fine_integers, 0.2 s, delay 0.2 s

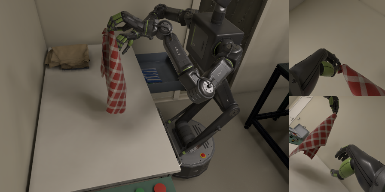R 514 -158 1063, 58 46 -67, 53 41 74, 43, tips 14 18 124, 21 76 126, 4 76 126, -13 77 122, -28 79 109. L 610 120 1338, 83 -19 -52, -47 26 -84, 0, tips 15 -47 122, 22 -58 125, 4 -51 123, -13 -51 122, -28 -53 109. Base. Camera 737 1011 1759, -24 -71 -66, -96 26 6
51354,-15794,106293,11299,23244,10403,4303,1450,1816,12417,2098,7603,12567,405,7635,12553,-1276,7665,12171,-2804,7850,10922,61007,12026,133778,-12881,18820,-9321,0,1507,-4738,12159,2249,-5765,12531,409,-5098,12303,-1279,-5131,12160,-2767,-5320,10931,0,0,0

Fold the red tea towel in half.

51356,-15785,106291,11297,23244,10395,4278,1460,1791,12418,2092,7530,12565,410,7552,12545,-1273,7680,12173,-2799,7868,10920,61236,11995,133840,-11095,20391,-10417,0,1781,-6108,11485,2060,-4541,12070,429,-5023,12218,-1279,-5124,12161,-2767,-5315,10932,6,23,0
